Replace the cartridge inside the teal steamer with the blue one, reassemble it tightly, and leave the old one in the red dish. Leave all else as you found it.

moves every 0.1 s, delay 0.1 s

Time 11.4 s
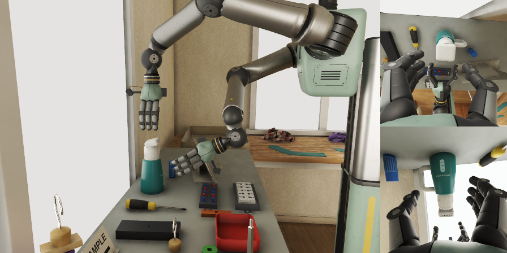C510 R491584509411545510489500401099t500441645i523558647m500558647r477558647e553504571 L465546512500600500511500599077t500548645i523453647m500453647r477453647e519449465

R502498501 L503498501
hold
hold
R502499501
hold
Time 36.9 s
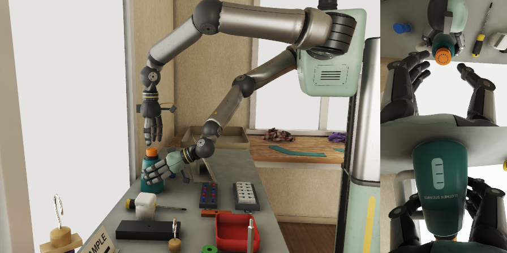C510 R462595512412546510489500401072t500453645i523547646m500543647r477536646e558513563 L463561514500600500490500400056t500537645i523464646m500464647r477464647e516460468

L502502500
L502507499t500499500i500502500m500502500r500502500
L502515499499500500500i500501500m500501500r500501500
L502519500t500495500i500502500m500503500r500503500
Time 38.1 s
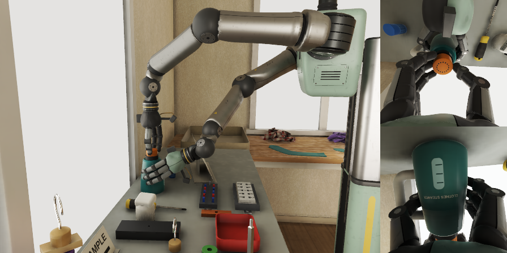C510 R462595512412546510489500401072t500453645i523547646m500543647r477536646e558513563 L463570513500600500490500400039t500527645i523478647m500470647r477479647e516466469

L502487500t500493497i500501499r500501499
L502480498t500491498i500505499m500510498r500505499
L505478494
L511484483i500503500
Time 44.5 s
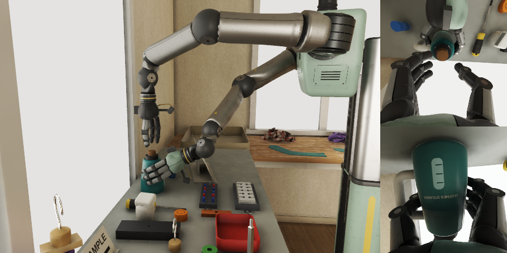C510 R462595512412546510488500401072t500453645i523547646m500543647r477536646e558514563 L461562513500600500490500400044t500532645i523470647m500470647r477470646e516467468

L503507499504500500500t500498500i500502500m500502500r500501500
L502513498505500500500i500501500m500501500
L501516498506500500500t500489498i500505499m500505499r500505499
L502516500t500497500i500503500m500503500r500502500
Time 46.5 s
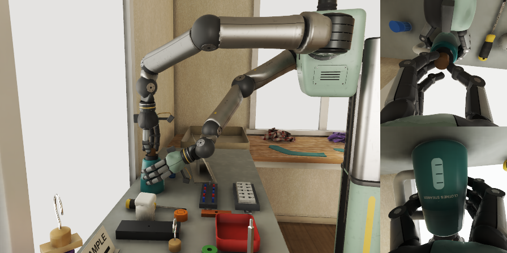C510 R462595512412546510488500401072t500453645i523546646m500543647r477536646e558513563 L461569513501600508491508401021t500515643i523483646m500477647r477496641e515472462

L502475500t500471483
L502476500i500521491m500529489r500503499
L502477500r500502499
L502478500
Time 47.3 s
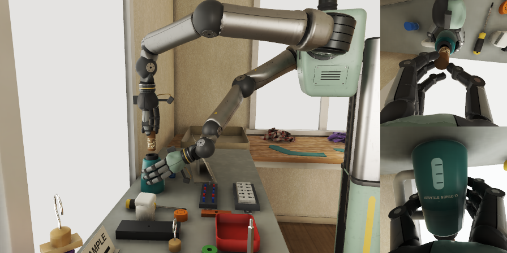C510 R462595512412546510488500401072t500453645i523546646m500543647r477536646e558513563 L461552513500600508491509401020t500514643i523483646m500476647r477500640e516463460

hold
Li500520492
Lt500474486m500528490
L503498500
L506496497e500498499
L510495491e501496489
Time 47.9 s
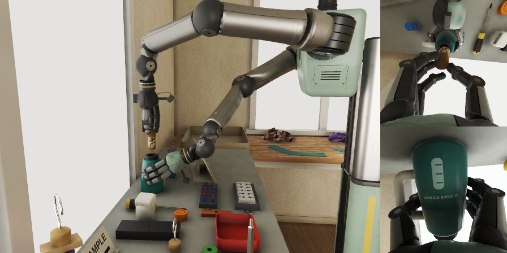C510 R462595512412546510488500401072t500453645i523546646m500543647r477536646e558513563 L462551512501600508491508401020t500514643i523483646m500476648r477499640e516462460

L517498481e503494476
L524502472e506492465
L529506466501500499500e509497457
L532509462t500475487m500527489r500499500e511503455
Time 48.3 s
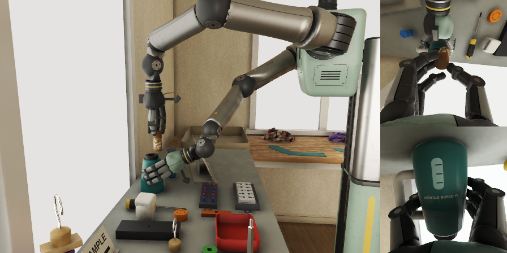C510 R462595512412546510489500401072t500453645i523546646m500543647r477536646e558513563 L471552501501600509491509401020t500514643i523483646m500476648r477499640e519459442

L533511462e514505455
L532511463e516506458
L532512464e518508459
L533512464501500499500e520508462
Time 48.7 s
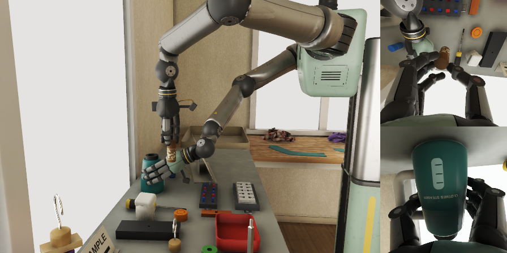C510 R462595512412546510489500401072t500453645i523546646m500543647r477536646e558513563 L485557484501600509491509401020t500515643i523483646m500477647r477498640e527462422

L532513463e522509464
L532513463e525513463
L533513462
L532513462
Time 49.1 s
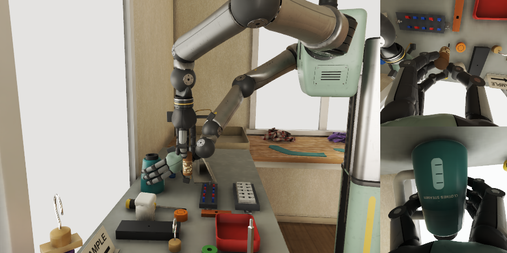C510 R462595512412546510489500401072t500453645i523546646m500543647r477536646e558513563 L497563470501599510491510401020t500515643i523483646m500477647r477498641e536465409

L532513463
L532513464501500499500
L532513464
L532514463
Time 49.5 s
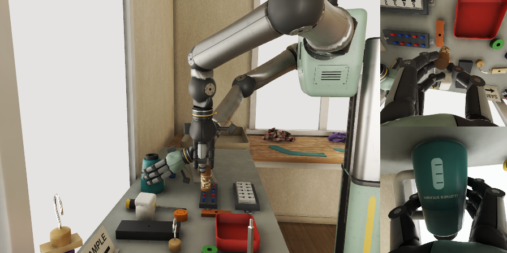C510 R462595512412546510489500401072t500453645i523546646m500543647r477536646e558513564 L511569453502599511491511401020t500515643i523483646m500477647r477498641e552471394

L532513463
L531512465m500528489
L528511468500500500500
L522509474
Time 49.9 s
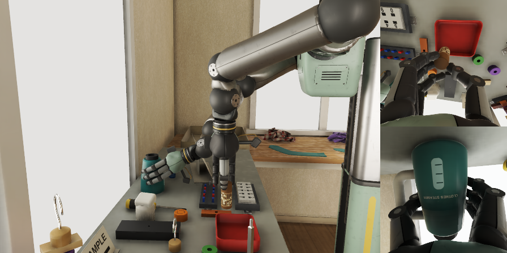C510 R462595512412546510489500401072t500453645i523546646m500543647r477536646e558514564 L526576435502599511491512401020t500515643i523483646m500477647r477498641e575477382

L516506483
L509502491
L504500496
hold
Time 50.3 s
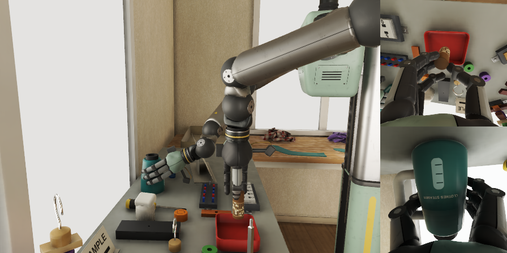C510 R462595512412546510489500401072t500453645i523546646m500543647r477536646e558514564 L531578430502599511491512401020t500515643i523483646m500477647r477498641e582478380

hold
L500503501
L499509501
L498518501501500500500
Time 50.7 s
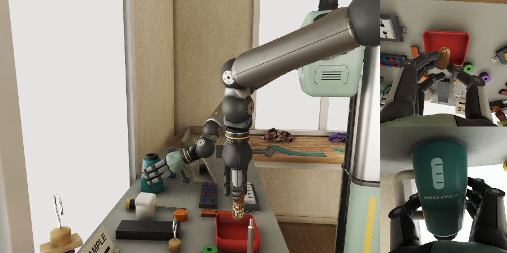C510 R462595512412546510489500401072t500453645i523546646m500543647r477536646e558514564 L530579430502599511491511401020t500515643i523483646m500477647r477498641e582478380

L498524501
L500524501
L501521501t500481491i500515494m500522492
L502514501t500493498i500505499m500508498
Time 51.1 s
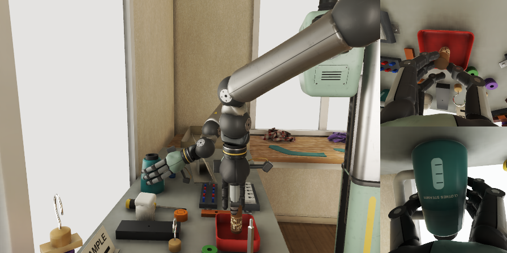C510 R462595512412546510489500401072t500453645i523546646m500543647r477536646e558514564 L529591430502599512491512401020t500515643i523483646m500477647r477498641e575478382

L502508500t500501500i500499500m500499500
Lr500499500
Lt500501500r500498500
Lt500501500i500500499m500500499
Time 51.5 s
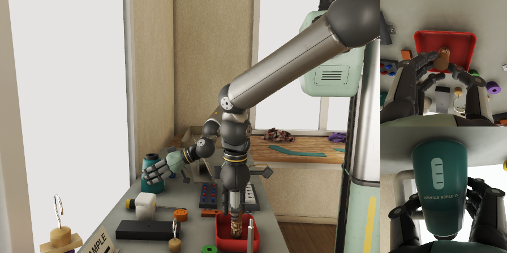C510 R462595512412546510489500401072t500453645i523546646m500543647r477536646e558514563 L529593430502599512491512401024t500516643i523480647m500474648r477498640e574478382

Lt500503500i500498500m500498500r500496501
Lt500508501i500494500m500494500r500488503
Lt500515501i500489500m500491499r500479504
L501499501t500514501i500489500r500478504
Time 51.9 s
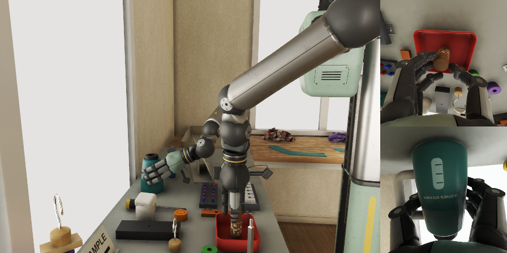C510 R462595512412546510489500401072t500453645i523546646m500543647r477536646e558514564 L529593430502599512491512401035t500523644i523475646m500470647r477487643e574478382

Lt500510501i500493500m500497499r500483503
Li500498500m500501500r500490502
Lm500503500
L502493500
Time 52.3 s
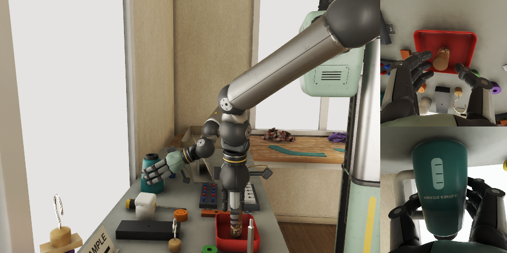C510 R462595512412546510489500401072t500453645i523546646m500543647r477536646e558514564 L529593430502599512491512401047t500532645i523469646m500467647r477471646e574478382

L501487501
L497481505500501501500r500499500
L492477509499502500500
L484474518499503500500
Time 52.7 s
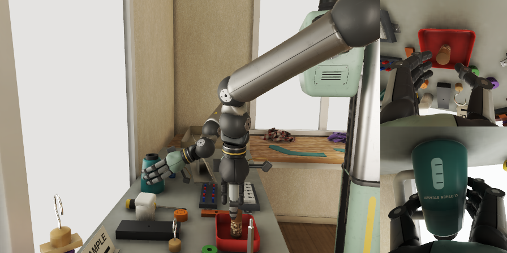C510 R462595512412546510489500401072t500453645i523546646m500543647r477536646e558514564 L528587431502599512490512401046t500532645i523469646m500469647r477470646e576478382

L476474527499504500500
L472476533499505500500
L472478537499505501500
L473479539499505501500
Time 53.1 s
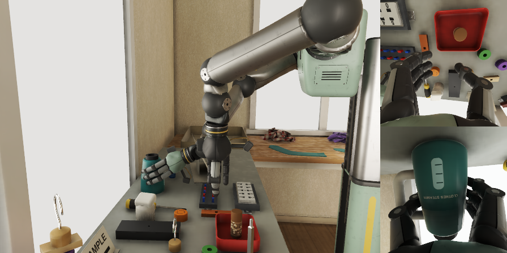C510 R462595512412546510489500401072t500453645i523546646m500543647r477536646e558514564 L517576443502599511483511402046t500532645i523469646m500469647r477469646e564476386

L473480541499505501500
L474482542499505500500
L475483542499505500500
L476484543499505501500
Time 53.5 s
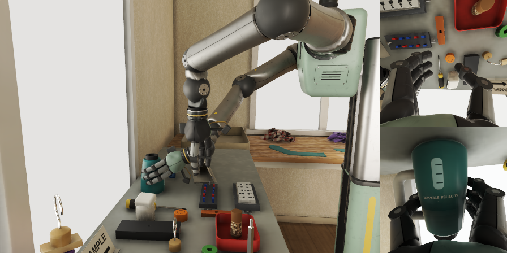C510 R462595512412546510489500401072t500453645i523546646m500543647r477536646e558514564 L505568461502600509476509403046t500532645i523469646m500469647r477469646e547473398

L478485545499505501500
L480486545499505501500e468487543
L480487547499505501500e470480547
L481488547499505501500e473485550
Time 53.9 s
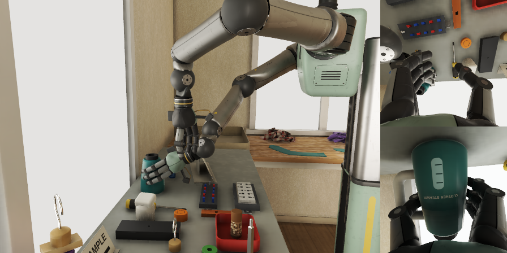C510 R462595512412546510489500401072t500453645i523546646m500543647r477536646e558513563 L493562483502600507467507406046t500532645i523469646m500469647r477469646e528466419

L482490548499505501500e477492549
L484492548499505501500
L486494549499505501500e484492551
Ri500471495r500483497 L487496549499505501500e487490556
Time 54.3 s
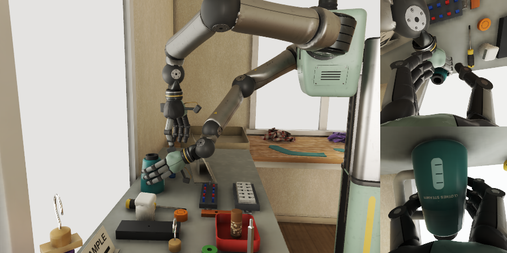C510 R462595512412546510489500401072t500453645i523546646m500543647r477536646e558513563 L485558504502600505460505408046t500532645i523469646m500469647r477469646e519462441

L488497550499505501500e491493556
L490500551499505501500
L491504550499505501500
L493509550499506501500
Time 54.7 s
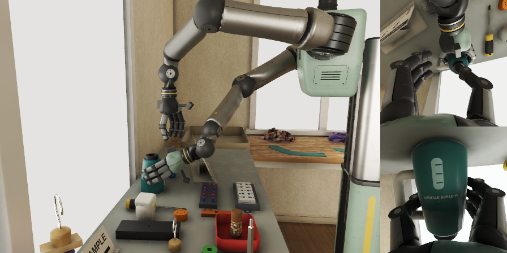C510 R462595512412546510489500401072t500453645i523546646m500543647r477536646e558514563 L480558524502600503454503411046t500532645i523469646m500469647r477469646e516460460

L496515548499505502500
L498522545500505502500
L500529540500505501500
L501533528499505501500
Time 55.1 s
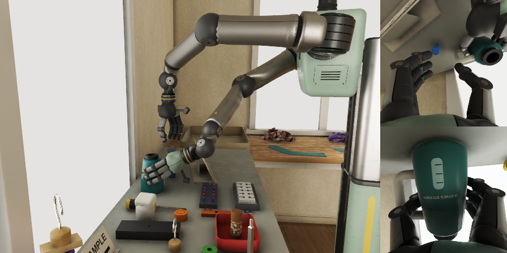C510 R462595512412546510489500401072t500453645i523546646m500543647r477536646e558514563 L478569546501600501446502416046t500532645i523469646m500469647r477469646e519470490

L501531516499504501500
L502524507500503501500
L501515502
L501508499
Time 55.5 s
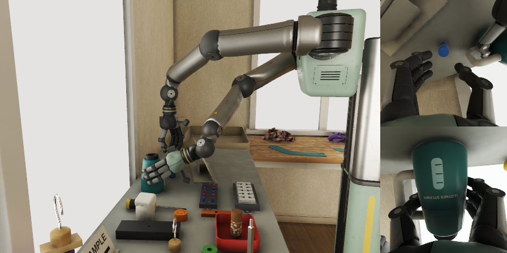C510 R462595512412546510489500401072t500453645i523546646m500543647r477536646e558514563 L477579551500600500442500418046t500532645i523469646m500469647r477469646e522477498

L502503499
hold
hold
hold
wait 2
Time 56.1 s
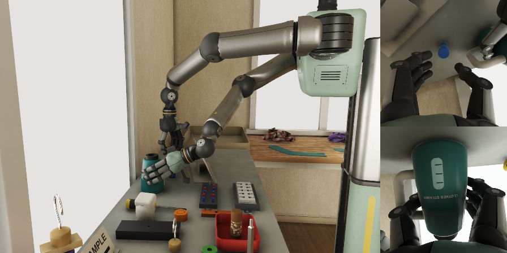C510 R462595512412546510489500401072t500453645i523546646m500543647r477536646e558514563 L477581551500600501442500418046t500532645i523469646m500469647r477469646e522479498

hold
L501499498
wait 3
L502500499500499500500
L502501499500496500500
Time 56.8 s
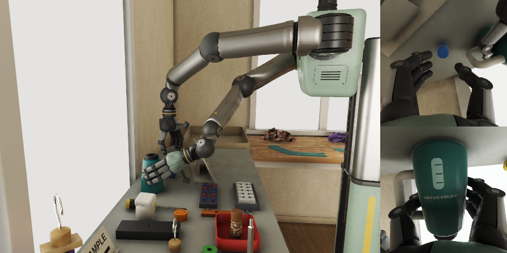C510 R462595512412546510489500401072t500453645i523546646m500543647r477536646e558514563 L477581551500600501442500418046t500532645i523469646m500469647r477469646e522479498

L502503497501493500500
L502505496502490499500
L502507496502486499500
L502508496502484499500
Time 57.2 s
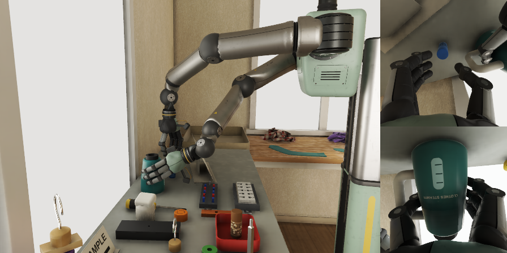C510 R462595512412546510489500401072t500453645i523546646m500543647r477536646e558514563 L477582550501600502451502413046t500532645i523469646m500469647r477469646e521480496

L501508496502484499500
L502509497502484499500
L502508498502485500500
L502507498502486500500t500498500i500501500m500502500r500501500
